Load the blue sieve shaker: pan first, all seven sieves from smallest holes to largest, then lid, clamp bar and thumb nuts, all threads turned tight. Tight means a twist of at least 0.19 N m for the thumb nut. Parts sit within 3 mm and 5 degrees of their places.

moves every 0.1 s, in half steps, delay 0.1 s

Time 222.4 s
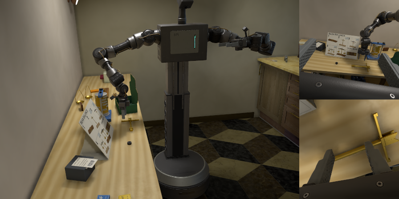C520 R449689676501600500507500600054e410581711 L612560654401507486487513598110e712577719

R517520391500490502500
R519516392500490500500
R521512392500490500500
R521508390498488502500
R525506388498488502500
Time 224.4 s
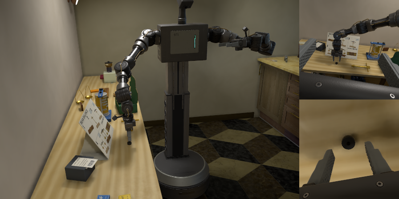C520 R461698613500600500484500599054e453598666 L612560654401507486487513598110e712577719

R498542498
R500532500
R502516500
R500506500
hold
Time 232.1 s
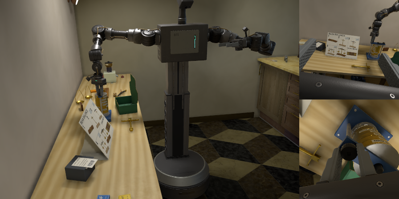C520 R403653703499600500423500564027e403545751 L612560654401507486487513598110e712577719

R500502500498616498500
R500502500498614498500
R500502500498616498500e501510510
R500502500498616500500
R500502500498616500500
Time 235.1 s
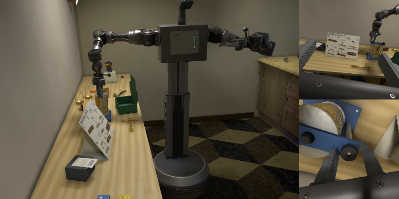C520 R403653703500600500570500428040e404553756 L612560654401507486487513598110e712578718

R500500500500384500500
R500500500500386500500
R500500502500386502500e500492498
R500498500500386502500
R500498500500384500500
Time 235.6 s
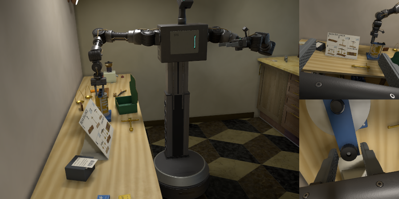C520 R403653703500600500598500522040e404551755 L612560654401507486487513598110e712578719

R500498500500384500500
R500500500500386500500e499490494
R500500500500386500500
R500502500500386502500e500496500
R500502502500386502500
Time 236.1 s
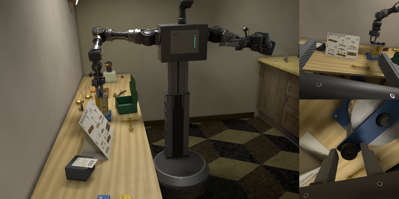C520 R403653703500600500532500595040e403548753 L612560654401507486487513598110e712577719

R500498500500386500500
R500498500500384500500
R502500500500384500500e499490494
R500500500500386500500
R500500498500386500500e499494496
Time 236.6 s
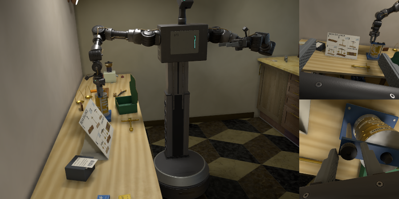C520 R403653703500600500436500577040e404545752 L612560654401507486487513598110e712578719

R500502502500386500500
R500498500498384500500
R500498500500386502500e501492496
R500500500500386502500
R500500500500384500500
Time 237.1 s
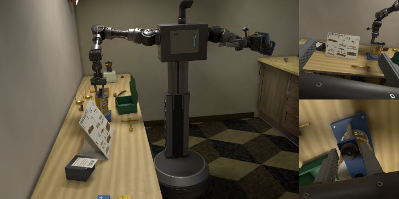C520 R403653703500600500401500486040e403543750 L612560654401507486487513598110e712577719

R500500500500386500500e501494496
R500500500500386500500
R500500500500386500500
R500498502500392500500e501492496
R500500500500430500500
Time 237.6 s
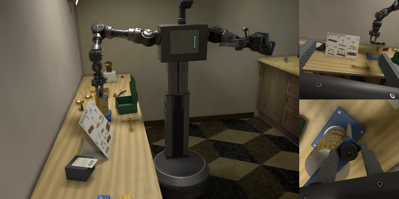C520 R403653703500600500460500408040e404541748 L612560654401507486487513598110e712577719

hold
R500500500500496500500
R500500500500500500460
hold
hold
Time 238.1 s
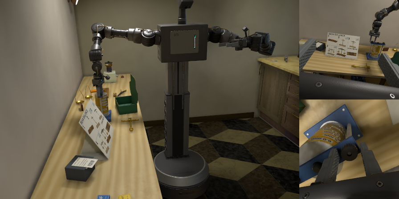C520 R403653703500600500480500402030e404541748 L612560654401507486487513598110e712577719

hold
R500498500500508500500
R500498500500546500500
R500500500500588500500
R500500500500610500500e499510508
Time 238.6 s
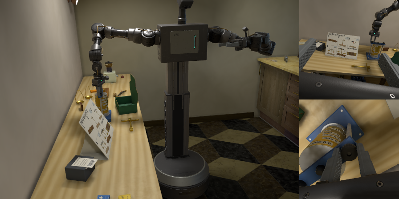C520 R403653703500600500460500409027e404541748 L612560654401507486487513598110e712577719

R500500500500614500500
R500500500500616500500
R502500502500616500500e500508512
R502500502500618500500
R502500502500616500500
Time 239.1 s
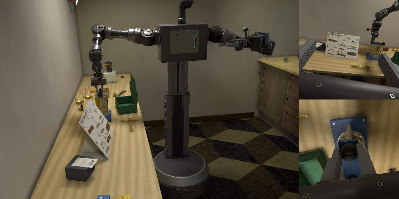C520 R403653703500600500401500487027e403543750 L612560654401507486487513598110e712577719

R502500502498616500500e501510510
R502500502498614498500
R502500500500616498500
R502500500500616498500
R502500500498618498500e501512510
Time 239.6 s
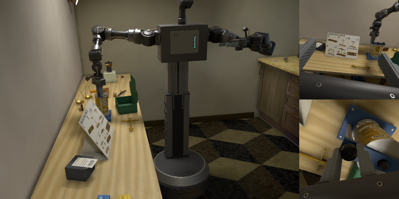C520 R403653703500600500437500578027e403545751 L612560654401507486487513598110e712577719

R502500500500614498500
R502500500498616498500
R502500500498616498500e501510510
R502500500498616498500
R502500500498616500500
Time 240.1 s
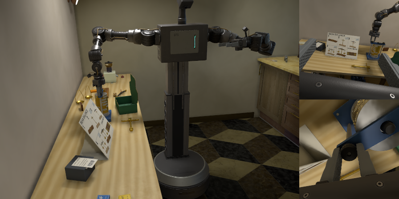C520 R403653703500600500534500594027e403548753 L612560654401507486487513598110e712577719

R502500500498616500500e501510508
R502500500498616500500
R502500500498616500500
R502500500498616500500e501510508
R502500500498616500500
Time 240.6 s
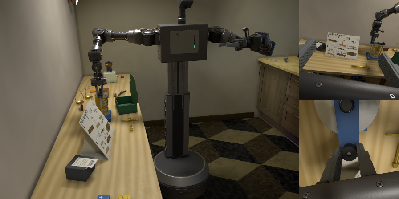C520 R403653703500600500598500519027e403550754 L612560654401507486487513598110e712577719

R502500500498616500500e503516510
R502500500498616500500
R502500500498616500500
R502500500498616500500e501510508
R502500500498610500500
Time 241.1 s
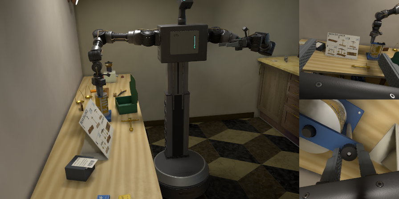C520 R403653703500600500567500426027e404553755 L612560654401507486487513598110e712578718

R502500500498572500500
hold
hold
hold
R502500500498500500513
hold
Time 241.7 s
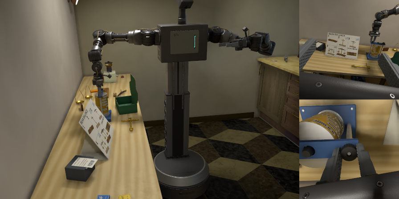C520 R403653703500600500531500405027e404554756 L612560654401507486487513598110e712577719

hold
hold
R498500500500474500500
R498500500500430500500e498496500
R500500500500398500500
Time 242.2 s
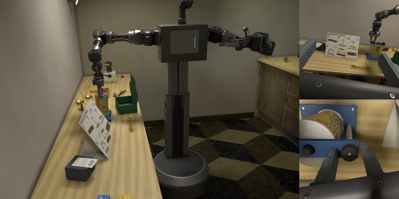C520 R403653703500600500542500409040e404554756 L612560654401507486487513598110e712577719

R500500500500386500500e498490498
R500500500500384500500
R500498500500384500500e498490498
R502498500500384502500
R500500500500384502500e500494500
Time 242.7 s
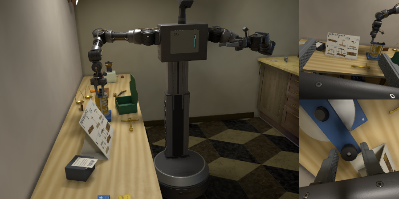C520 R403653703500600500599500487040e404551755 L612560654401507486487513598110e712577719

R500500500500382500500
R500500500500384500500
R500498500500384502500
R500500500500384502500e499490494
R500500500500384500500
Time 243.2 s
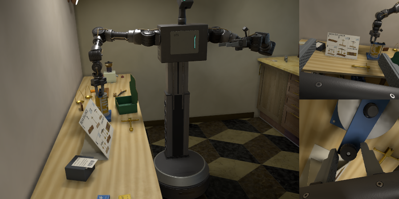C520 R403653703500600500562500578040e404548754 L612560654401507486487513598110e712578719

R500500500500384500500e500496498
R500500502500384500500
R500498500500384502500
R500498500500384502500
R500500500500384500500e499494494
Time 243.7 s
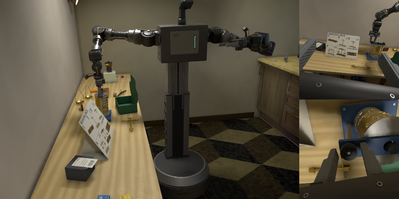C520 R403653703500600500465500594040e404546752 L612560654401507486487513598110e712578718

R500500500500384500500
R500500500500384500500
R500500502500384500500e501494496
R500498498500382500500
R500498498500384502500
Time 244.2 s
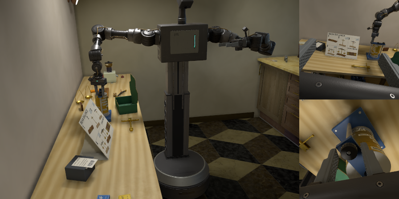C520 R403653703500600500402500518040e403544751 L612560654401507486487513598110e712577719

R500500500500384502500e500492498
R500500502500386500500
R500500500500384500500
R500498500500382500500
R500500500500384500500e500494498
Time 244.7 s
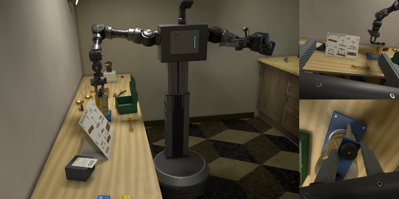C520 R403653703500600500433500425040e404542749 L612560654401507486487513598110e712577719

R500500500500408500500
R500500500500452500500
hold
hold
R500500502500502500460
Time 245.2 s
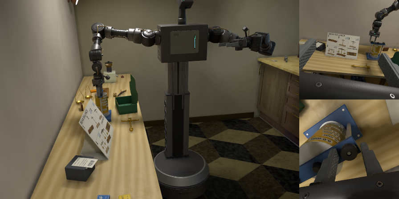C520 R403653703500600500480500402040e404541748 L612560654401507486487513598110e712577719

hold
hold
hold
hold
hold
R502500500500524500500
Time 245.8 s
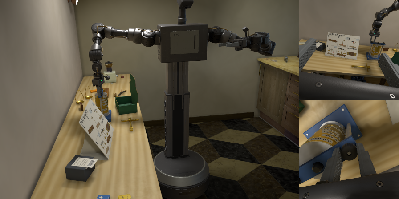C520 R403653703500600499479499402027e404541749 L612560654401507486487513598110e712577719

R502500500500568500500
R502500500500602500500
R502500500500614498500e499512508
R502500500500616498500
R502500500500616498500
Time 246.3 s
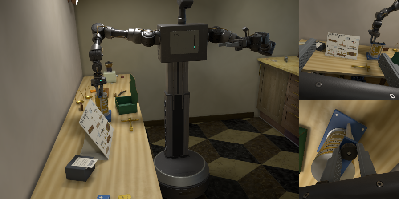C520 R403653703500600500427499432027e404542749 L612560654401507486487513598110e712577719

R502500500500616498500e499510506
R502500500500616498500
R502500500498618498500
R502500500498616498500e501512510
R502500500498614498500
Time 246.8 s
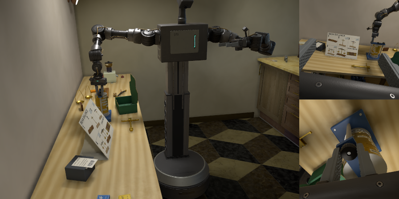C520 R403653703499600500404499528027e403544750 L612560654401507486487513598110e712577719

R502500500498614498500
R502500500498618498500
R502500500498616498500e501510510
R502500500498616498500
R502500500498616498500
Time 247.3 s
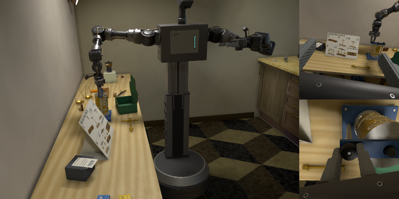C520 R403653703499600500474499596026e403546752 L612560654401507486487513598110e712577719

R502500500498616500500e500510512
R502500500498616500500
R502500500498618500500
R502500500498616500500e501508508
R502500500498616500500
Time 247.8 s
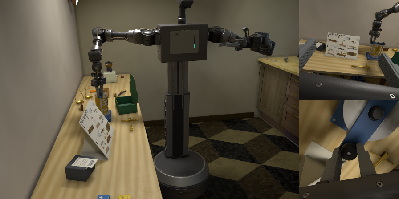C520 R403653703500600501569500572026e403549753 L612560654401507486487513598110e712577719

R502500500498616500500e502516516
R502500500498618500500
R502500500498616500500
R502500500498616500500
R502500500498616500500e501510510
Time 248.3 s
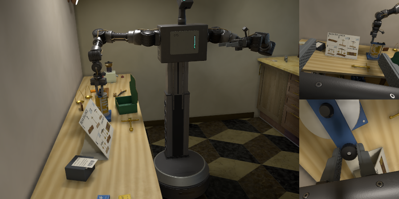C520 R403653703500600500597500478026e404552755 L612560654401507486487513598110e712578718

R502500500500616500500
R502500500500616500500e499514508
R502500502500592500500
R502500500500548500500
hold
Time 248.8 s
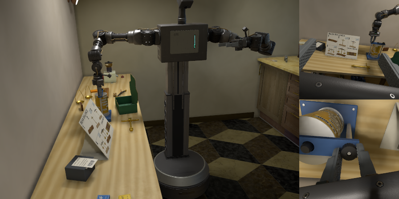C520 R403653703500600500536500407026e404554756 L612560654401507486487513598110e712577719

hold
R502500500500500500513
hold
hold
hold
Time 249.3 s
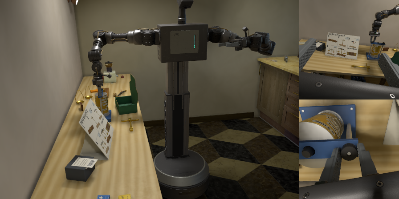C520 R403653703500600500531500405036e404554756 L612560654401507486487513598110e712577719

R500500502500492500500
R500500502500456500500
R500500500500416500500
R500500498500394500500e498496498
R500500500500390500500
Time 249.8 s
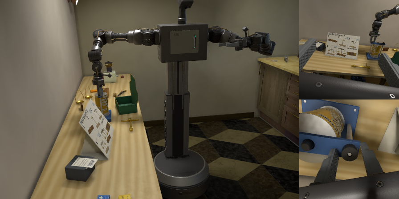C520 R403653703500600500557500418039e404553756 L612560654401507486487513598110e712577719

R500498500500390500500
R500498500500388500500
R500500500498390502500e500492498
R500500500500392502500
R500500500500390500500
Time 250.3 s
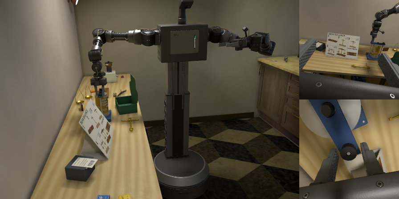C520 R403653703500600500600500502039e404551755 L612560654401507486487513598110e712577719

R500500500500390500500e499490494
R500500500500390500500
R500500500500390502500e500496498
R500500500500390502500
R500498500500390500500
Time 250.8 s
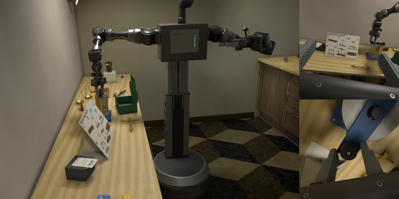C520 R403653703500600500555500584039e403548753 L612560654401507486487513598110e712577719

R500498500500390500500
R500500500500388500500e500496500
R500500500500390500500
R500498500500390500500
R500498500500390502500
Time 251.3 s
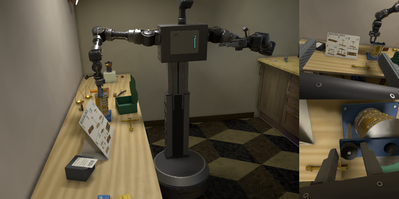C520 R403653703500600500460500592039e403547752 L612560654401507486487513598110e712578719

R500500500500390502500
R500500500500390500500e500494500
R500500500500390500500
R500500500500392500500
R500500502500390500500
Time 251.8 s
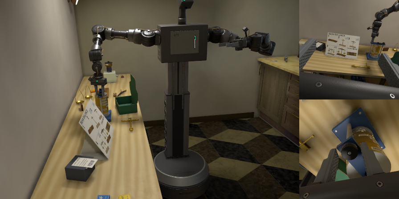C520 R403653703500600500402500519039e404544751 L612560654401507486487513598110e712578719

R500498500500390500500e500494500
R500498500500390500500
R500500500500388500500
R500500500500396500500
R500500500500432500500
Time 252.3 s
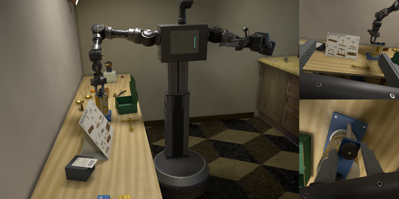C520 R403653703500600500430500429039e404542749 L612560654401507486487513598110e712577719

hold
hold
R500500500500500500460
hold
hold
